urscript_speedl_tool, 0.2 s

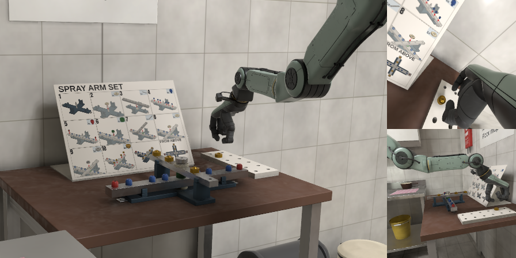R 108 422 1934, 0 100 0, -43 0 90, 16, tips 22 32 129, 23 81 130, 8 53 90, -14 48 79. Base. Camera 487, 1 19 98, 100 -3 0

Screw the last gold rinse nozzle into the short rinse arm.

speedl(in_tool([0.002, -0.002, -0.001, 0.00, 0.00, 0.00]), a=5)
rq_move(220)
set_thumb([0.000, 0.000, 0.000])
set_index([0.000, 0.000, 0.000])
set_middle([0.000, 0.000, 0.000])
set_ring([0.000, 0.000, 0.000])
set_base([0.000, 0.000, 0.00])
